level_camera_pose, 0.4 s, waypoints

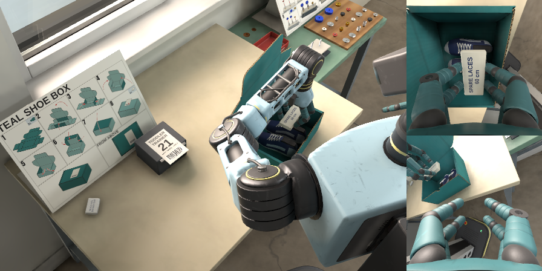R 570 935 810, -69 67 28, 68 47 56, 35, tips 19 -25 131, 19 25 131, -19 25 131, -19 -25 131. L 277 954 819, 0 100 0, 82 0 -58, 34, tips 18 24 130, 19 -26 131, -19 -25 131, -19 24 131. Base. Camera 1866, 1 79 61, 100 -1 0
R642734453431567528568547556035t500500500i500500500m500500500r500500500 L569739455500600500582500442034t500500500i500500500m500500500r500500500 B500500500

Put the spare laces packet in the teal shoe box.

Rm500500499 L569742455500600500582500442019t500487496i500520494m500520494r500482494
